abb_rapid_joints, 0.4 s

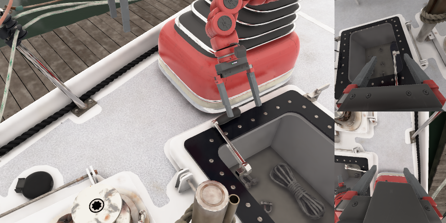R joints -2 11 -34 19 -61 -39 15, 506 91 459, 0 0 -100, 0 -100 0, 80. L joints 2 -10 19 31 -9 -33 -84, 295 420 288, 3 67 -74, 99 -13 -7, 80. Torso joints 300. Camera 768 808 877, -34 -60 -73, -86 50 -1
T_ROB_R: MoveAbsJ [-1.9,11.1,-33.9,19.5,-61.4,-39.3,14.6], vmax, fine, tool0;
T_ROB_R: g_MoveTo 80.0;
T_ROB_L: MoveAbsJ [1.6,-9.5,18.7,30.8,-8.6,-33.1,-84.1], vmax, fine, tool0;
T_ROB_L: g_MoveTo 80.0;
Set_torso [300.4];

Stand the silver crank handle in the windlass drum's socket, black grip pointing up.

T_ROB_R: MoveAbsJ [-1.6,10.8,-33.5,19.3,-60.6,-38.9,14.8], vmax, fine, tool0;
T_ROB_L: MoveAbsJ [-0.3,-9.4,18.0,30.1,-9.5,-32.6,-83.1], vmax, fine, tool0;
Set_torso [261.8];
